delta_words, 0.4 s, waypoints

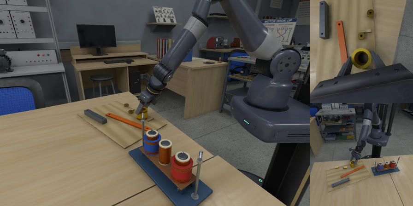R -61 342 726, -43 87 26, 50 0 86, 56. Base. Camera 1160, 0 39 92, 100 -1 0

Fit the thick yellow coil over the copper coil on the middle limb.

R right 5 up 56 near 19 tipaway 0 close 8
